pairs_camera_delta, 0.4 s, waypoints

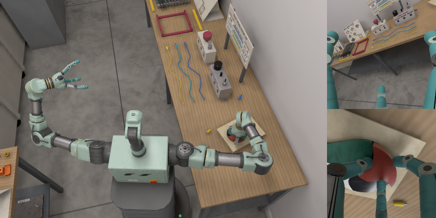R 450 177 1659, 5 53 85, -95 28 -12, 40, tips 0 -25 146, 26 15 146, -25 14 146. L -460 -183 1477, 86 -29 42, 47 77 -42, 142, tips 0 82 147, 71 -41 147, -71 -41 147. Base. Camera 1575, -5 -52 -85

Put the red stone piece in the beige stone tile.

R: position x=+2 y=-4 z=+4 rotation rx=+0.0 ry=+0.7 rz=+1.2 grip=-14 thumb thumb_x=+0 thumb_y=+9 thumb_z=-3 index index_x=-11 index_y=-6 index_z=-4 middle middle_x=+12 middle_y=-8 middle_z=-5 | L: position x=+0 y=+0 z=+0 rotation rx=+0.0 ry=+0.0 rz=+0.0 | base forward=+0 left=+0 turn_left=+0.0
